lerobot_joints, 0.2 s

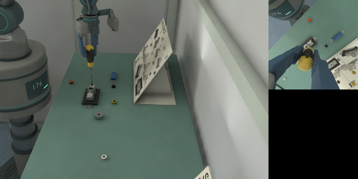R joints -20 12 133 0 35 53, 383 126 1029, 0 0 -100, 55 84 0, 31. Torso joints 246. Camera 1051 -894 1601, -35 77 -53, 90 43 3
{"j1.pos": -19.8, "j2.pos": 12.1, "j3.pos": 132.6, "j4.pos": -0.4, "j5.pos": 35.2, "j6.pos": 53.5, "grip.pos": 35, "t1.pos": 245.9}

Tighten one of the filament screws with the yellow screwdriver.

{"j1.pos": -19.5, "j2.pos": 10.8, "j3.pos": 132.5, "j4.pos": 0.2, "j5.pos": 36.4, "j6.pos": 51.1, "grip.pos": 0, "t1.pos": 246.0}
